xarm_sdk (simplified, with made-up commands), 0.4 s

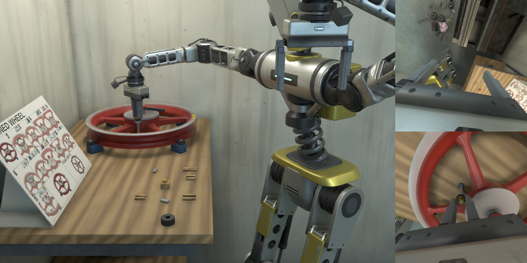R 343 -595 131, 0 0 -100, 22 -98 0, 21. L 340 350 433, 0 0 -100, 89 -46 0, 110. Base. Camera 930 961 616, -46 -83 -32, -87 49 -1
right.set_servo_cartesian([342.8, -594.6, 131.3, -179.9, 0.0, 12.4])
right.set_gripper_position(163)
left.set_servo_cartesian([339.9, 350.5, 433.0, 180.0, 0.2, 62.5])
left.set_gripper_position(850)
base.move(0.0, 0.0, 0.0)

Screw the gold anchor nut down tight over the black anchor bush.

right.set_servo_cartesian([342.8, -594.8, 131.3, -179.9, 0.0, 66.3])
left.set_servo_cartesian([340.1, 350.4, 432.9, 180.0, 0.2, 62.5])
base.move(0.1, 0.0, 0.0)
